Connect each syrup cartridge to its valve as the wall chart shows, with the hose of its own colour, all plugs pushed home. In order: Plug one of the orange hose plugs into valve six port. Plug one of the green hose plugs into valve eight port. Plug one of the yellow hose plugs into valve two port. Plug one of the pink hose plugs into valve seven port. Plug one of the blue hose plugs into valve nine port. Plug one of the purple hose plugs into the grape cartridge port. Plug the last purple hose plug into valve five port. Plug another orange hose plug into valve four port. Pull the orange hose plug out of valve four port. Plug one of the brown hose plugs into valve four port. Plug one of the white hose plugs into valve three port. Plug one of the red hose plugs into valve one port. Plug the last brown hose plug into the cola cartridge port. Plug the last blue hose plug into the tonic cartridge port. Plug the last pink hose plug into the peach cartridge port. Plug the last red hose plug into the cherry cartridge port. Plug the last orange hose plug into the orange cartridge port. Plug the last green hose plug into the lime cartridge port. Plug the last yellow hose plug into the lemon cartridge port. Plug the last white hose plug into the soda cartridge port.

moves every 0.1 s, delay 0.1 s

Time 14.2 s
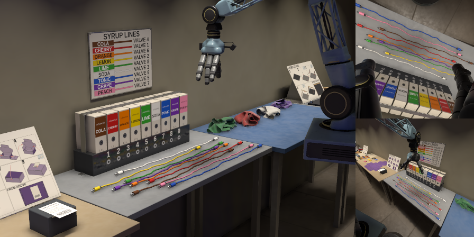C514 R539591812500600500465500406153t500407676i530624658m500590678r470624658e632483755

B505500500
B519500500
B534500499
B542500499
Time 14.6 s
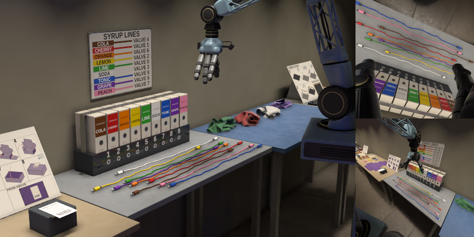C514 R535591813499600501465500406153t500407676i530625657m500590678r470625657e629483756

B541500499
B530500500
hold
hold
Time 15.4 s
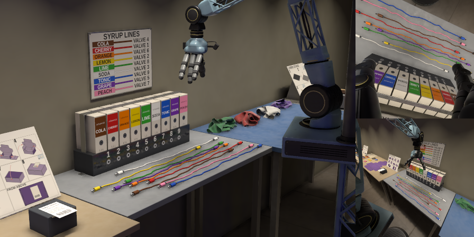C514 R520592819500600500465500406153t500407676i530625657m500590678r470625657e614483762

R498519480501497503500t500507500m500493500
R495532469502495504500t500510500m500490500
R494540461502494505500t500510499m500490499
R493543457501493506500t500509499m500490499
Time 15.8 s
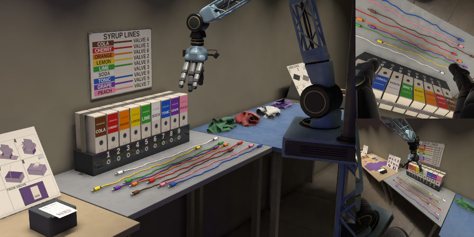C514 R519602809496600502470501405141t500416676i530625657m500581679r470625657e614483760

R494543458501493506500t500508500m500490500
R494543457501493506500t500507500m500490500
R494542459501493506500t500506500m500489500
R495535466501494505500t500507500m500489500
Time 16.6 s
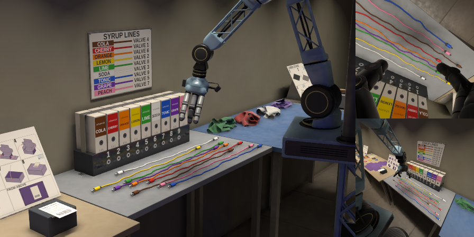C514 R514629782484599503484500401097t500434676i530625657m500554678r470625657e608484758

Rt500509500m500489492
Rt500509500m500489487
Rt500509500m500490485
Rt500509499m500490490
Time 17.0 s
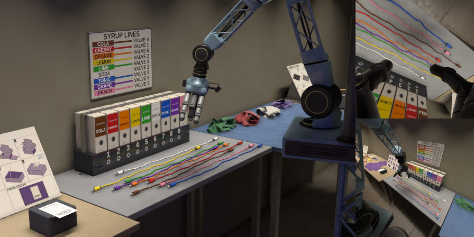C514 R514629782483598503485500401072t500444676i530625657m500539667r470625657e609484758

Rt500510495m500490495
Rt500511490m500490499
Rt500511486m500490500
Rt500510486m500495500
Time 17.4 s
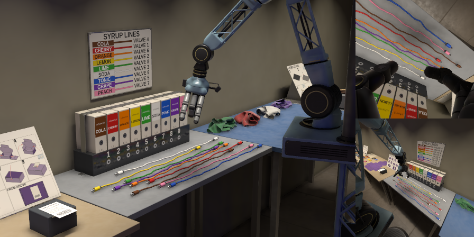C514 R514629782483598503485500401046t500457669i530625657m500527660r470625657e609484758

Rt500510491m500495500
Rt500508496m500495500
Rt500506500m500496500
Rt500505501
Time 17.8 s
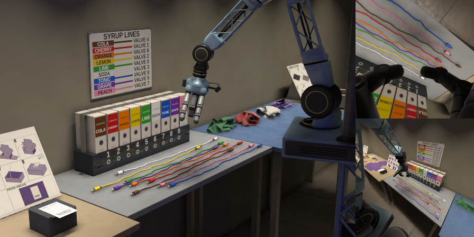C514 R514629782483598503485500401028t500469657i530625657m500520660r470625657e609484758

Rt500506501
Rt500506500
Rt500505500
R501501501500501500500t500505500
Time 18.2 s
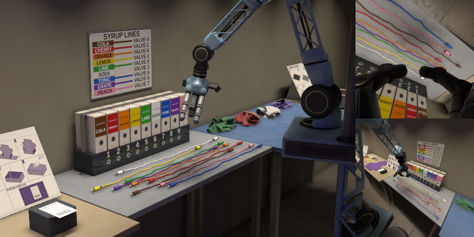C514 R514629782483598503485500401021t500475658i530625657m500519660r470625657e609484758

R505505510499506500500t500502498i500499501m500495497r500499501
R511511523499513500500t500501499i500501500m500500499r500501500
R517518538499521500500t500502500m500501501
R522524547499526500500m500502501
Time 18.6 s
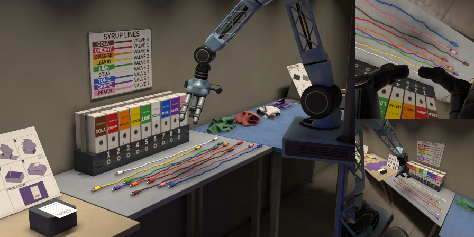C514 R517633789483599504472499404016t500478657i530626656m500517659r470626656e608484759

R524526551499528500500i500499501m500501501r500499501
R524526552499529500500
R524525552499529500500
R524526552499529500500
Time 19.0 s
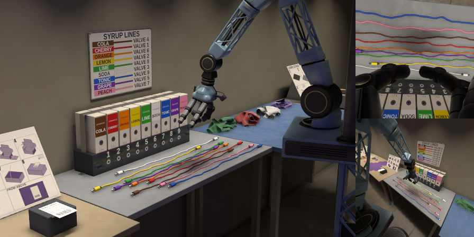C514 R527644811486599508435497424016t500479658i530624657m500518660r470624657e603487766

R524526553499529500500
R525526553500529500500
R524525552500529501500
R524525551500529501500
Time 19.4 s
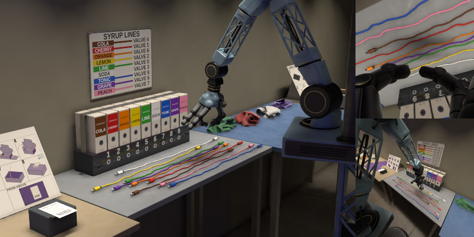C514 R537655833490599511409496458016t500479658i530625657m500518660r470625657e596493777

R524526552500529501500
R524526553500529501500
R524526552500529501500
R524526552501528501500e481525527
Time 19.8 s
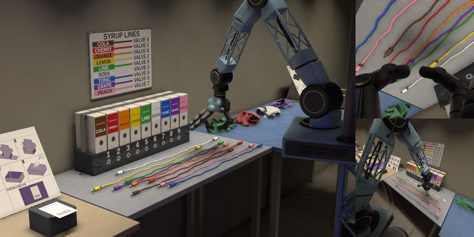C514 R548666855494599513400494500016t500479658i530625657m500518660r470625657e589501789

R524526552501528501500
R523525551501528501500
R520521543501524501500
R514515531501517501500
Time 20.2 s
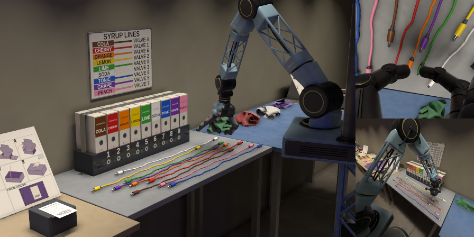C514 R558677877499599515409492541016t500479658i530625657m500518660r470625657e582512802

R507507516501509501500
R502502506501503500500
R500500500
hold
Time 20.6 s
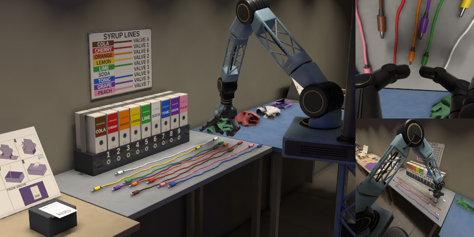C514 R561679883500599516415492551016t500479658i530625657m500518660r470625657e580518807

hold
hold
R498509496498502500500
R495518492495504501500
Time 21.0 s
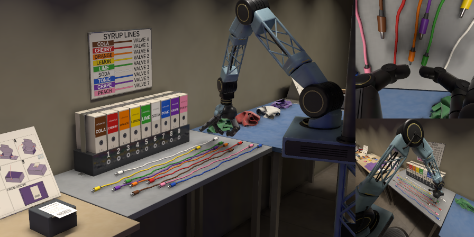C514 R561680883500599516415492551016t500479658i530625657m500518660r470625657e580518807

R493526490492506501500
R493527490492506501500
R494521491494505501500
R497512494496503501500
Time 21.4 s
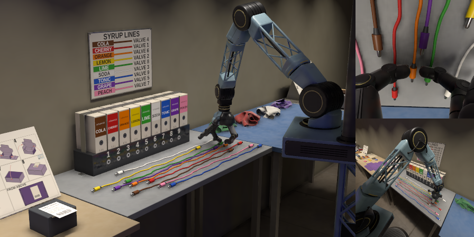C514 R558691879500600505419497559016t500479658i530625657m500518660r470625657e578524813

R499504498
hold
hold
hold
hold
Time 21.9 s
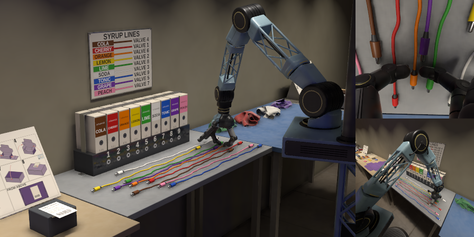C514 R558692878499600503420497560016t500479658i530625657m500518660r470625657e577527815

R500501501
R501502501500501500500
R501503501
hold
R500502500
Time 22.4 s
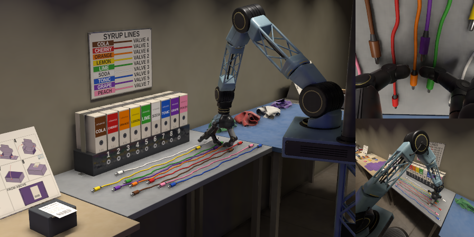C514 R558693878499600503421497561016t500479658i530625657m500518660r470625657e577527816

hold
R500502500
hold
R500502500
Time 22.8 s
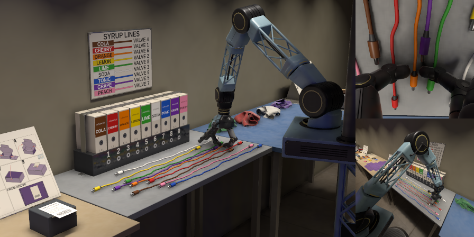C514 R558694878499600503421497561016t500479658i530625657m500518660r470625657e577528816

hold
R500502500
hold
hold
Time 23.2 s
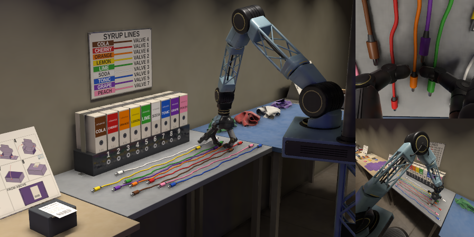C514 R558695878499600503421497561016t500479658i530625657m500518660r470625657e577528816

R500501499t500502500m500498500
Rt500505500m500495500
hold
Rt500505500m500495500
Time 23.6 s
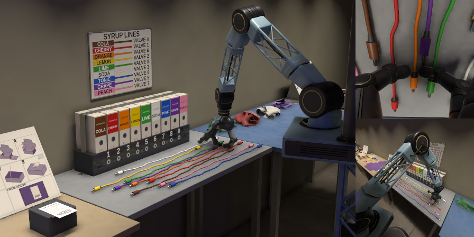C514 R558695878499600503421497561013t500481658i530625657m500517660r470625657e577528816

Rt500504500m500495500
Rt500504500m500495500
Rt500504500m500495500
Rt500501499m500498499
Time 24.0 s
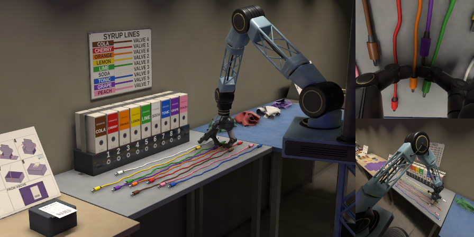C514 R558695878499600503421497561003t500485659i530625657m500511660r470625657e577528816

Rt500503498i500497502m500494497r500497502
Rt500504497i500493506r500493506
Ri500493506m500494497r500493506
Ri500492506r500492506
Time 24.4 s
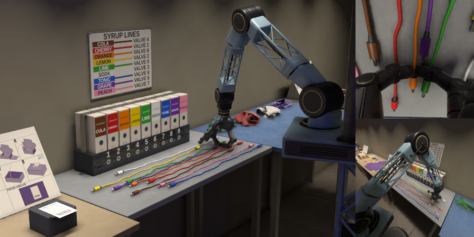C514 R558695878499600503421497561002t500485658i530621660m500511660r470621660e577528816

Ri500492506r500492506
Ri500492506r500493505
R501502500i500492506r500492505
hold
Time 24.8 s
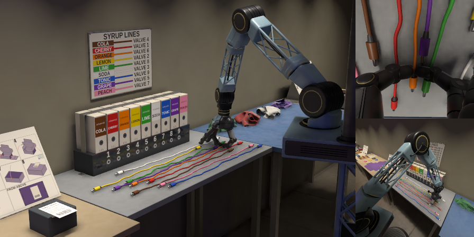C514 R558695878498600504421497561002t500486658i530616664m500510660r470613667e578528817

Rr500494504
R500497500t500505497i500495504m500492496r500494504
R500486500t500508495m500486492r500495503
R499474498499498499500t500511493i500496503m500483489r500496502
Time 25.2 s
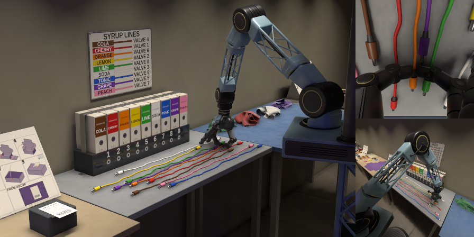C514 R558694878498600504421496561002t500486658i530614666m500510660r470608670e578527816

R493460494500494499500m500484490r500496502
R486455489501490500500t500508496m500488494r500496502
R477461483502484501500t500505497i500501499m500492496
R472472479502480501500t500503499i500503497m500496498r500502499
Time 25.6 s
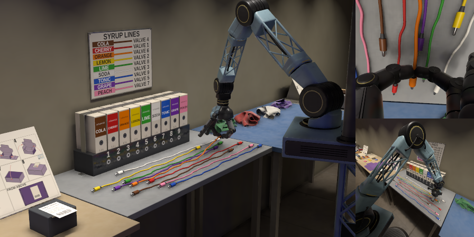C514 R555679876498600504416496554000t500487658i530610669m500508659r470602673e581518808

R469482477502478501500i500506495r500507496
R468489476501478501500i500509494r500510494
R468494475501479502500i500510493r500509494
R467497476501479503500r500506496
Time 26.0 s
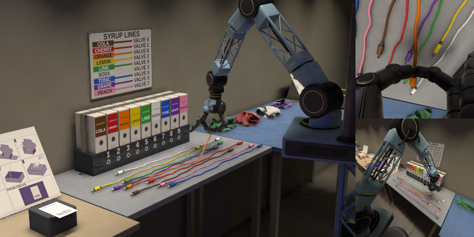C514 R542670867495600506404493526000t500486658i530611669m500510660r470607670e582511800

R467499475501479503500i500504497r500504497
R467500475501478503500
R467500475501478503500
R468500476501479503500
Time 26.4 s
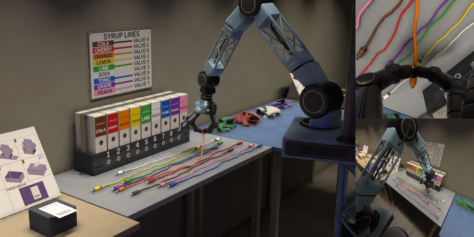C514 R528670856489599506401489494000t500486658i530619662m500510660r470613666e582510799

R467500475500479503500
R467500475500479504500r500501500e497504503
R467500475500479504500
R468501476500479504500
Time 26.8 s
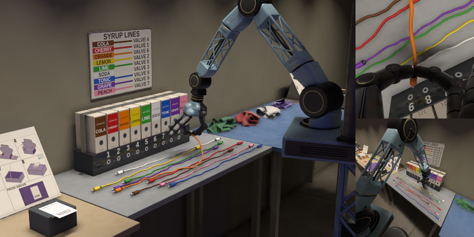C514 R514670846484599502408486463000t500486658i530619662m500510660r470615665e581511799

R469505477499479503500r500500499
R471512479499479503500r500502498
R472524483499479504500r500500499
R475531488499482503500
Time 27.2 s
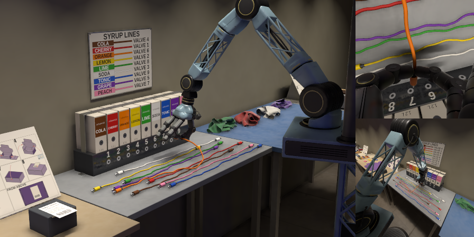C514 R500672836480598496425482437000t500486659i530619662m500510660r470615665e578515803

R479529499499489502500r500499501
R485521505499495502500
R493510504
hold
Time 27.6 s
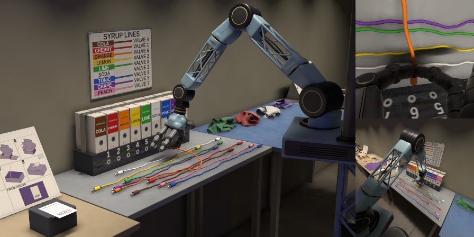C514 R491684834479597491438480424000t500486659i530619662m500510660r470615664e573527811

hold
hold
hold
R492499507502501502500
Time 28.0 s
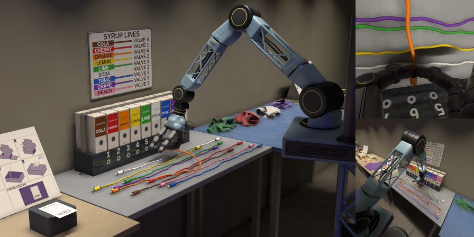C514 R491684834478597491439479424000t500486659i530619662m500510660r470615665e573528812

R484498514503502504500
R481498517504503504500
R483498516504503504500
R489499509
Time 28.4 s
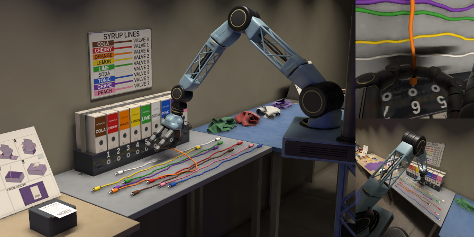C514 R485684839474596495437479425000t500486659i530619662m500510660r470615665e572529812

hold
hold
R501499499501500501500
hold
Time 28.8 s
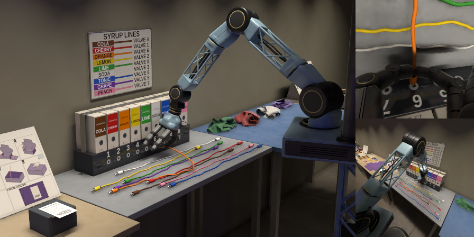C514 R482684841472596497437480425000t500486659i530619662m500510660r470615665e571530812

hold
R497501501
R494502501
R494503502
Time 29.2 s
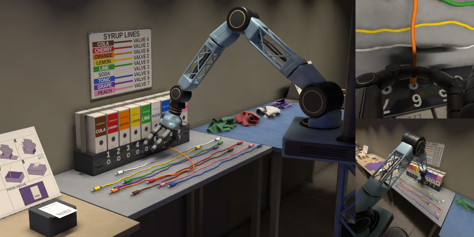C514 R482684841471596498437480425000t500486659i530619662m500510660r470615665e571530812

R495503502500499500500
R497503503501496501500
R498502504501494503500
R499501504m500494497
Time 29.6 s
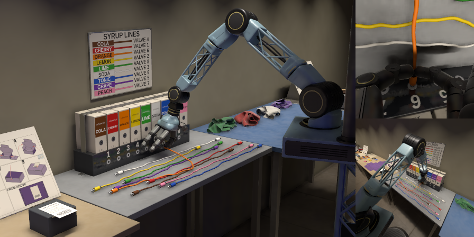C514 R480685842471596498439480423000t500486659i530619662m500510660r470615665e570532813

R499500503501498501500
hold
hold
hold
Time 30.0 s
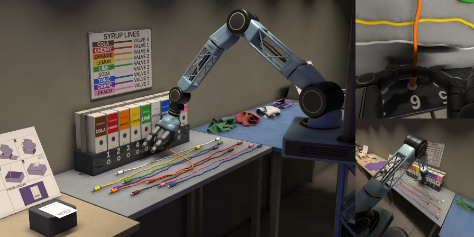C514 R480686843469595498443480421001t500486659i530619662m500510660r470615665e571533815

R498499503i500501499
R495499504r500501499
R493498505
R493498505r500502499
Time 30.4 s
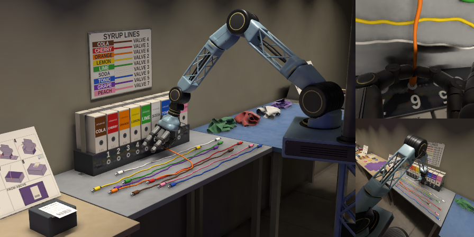C514 R480685843469595498443479421001t500486658i530618663m500510660r470615665e571533815

R493498505
R493499506t500505497
R493499506m500492496r500501499
R491497506t500506497i500502498
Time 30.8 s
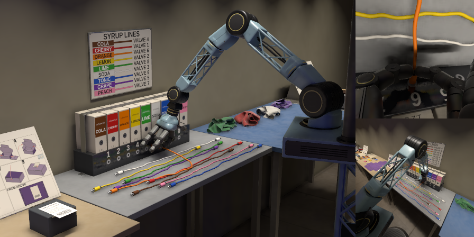C514 R478685844470595497443479421001t500486659i530617664m500510660r470617663e570534816

R491496507t500506496m500491495r500501499
R492498506t500507496i500502498m500490495r500498501
R492497506i500503498m500489494r500496503
R490497507
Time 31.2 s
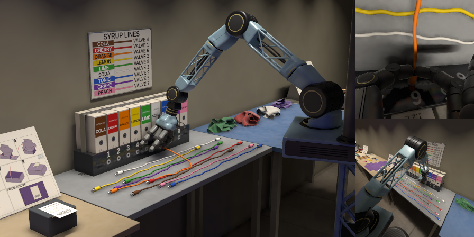C514 R477685845470595497442479421001t500486659i530615666m500510660r470617663e570535816

Rt500508495i500503498m500488493r500496503
R490497508
Rt500509495i500499501m500486492r500497502
hold
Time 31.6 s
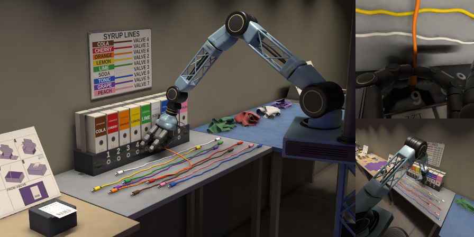C514 R477685845470595497442479421001t500486658i530616664m500510660r470612667e570535816

Rt500510494i500499500m500485491r500497502
R499500501500500500500t500509495i500500499m500486492r500499501
R499498501500500501500t500503497i500504497m500494496r500505497
R498497501t500496499i500508493m500504499r500512491
R498497501501499501500t500493500i500508493m500508500
